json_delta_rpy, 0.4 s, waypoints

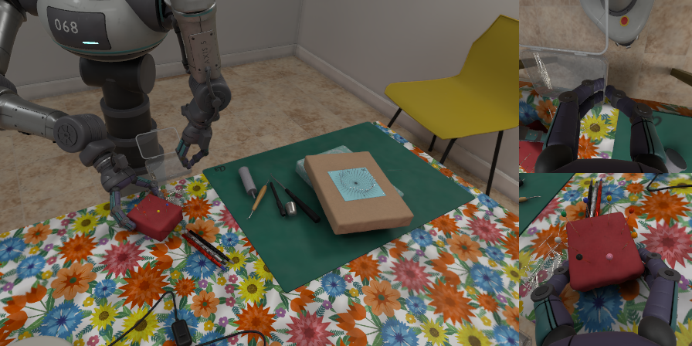R 340 193 17, 37 73 -57, 90 -44 1, 59, tips 0 -36 96, 8 35 98, -8 34 97. L 189 222 15, 0 -25 -97, -61 77 -20, 0, tips 0 4 96, 8 -4 96, -8 -4 97. Camera 732 415 471, -76 -7 -64, -15 99 7

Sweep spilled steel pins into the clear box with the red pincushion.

{"right": {"position": {"x": 0.1, "y": 0.0, "z": -0.3}, "grip": 0.53, "thumb": {"thumb_x": 0.0, "thumb_y": 4.7, "thumb_z": 0.5}, "index": {"index_x": 0.0, "index_y": 0.1, "index_z": 0.1}, "middle": {"middle_x": 0.0, "middle_y": -7.8, "middle_z": 0.3}}, "left": {"position": {"x": 2.3, "y": -3.9, "z": -13.5}, "rotation": {"roll": 2.3, "pitch": -2.3, "yaw": 0.2}, "thumb": {"thumb_x": 0.0, "thumb_y": -14.9, "thumb_z": -8.9}, "index": {"index_x": 0.0, "index_y": 13.7, "index_z": -7.8}, "middle": {"middle_x": 0.0, "middle_y": 13.4, "middle_z": -7.6}}}
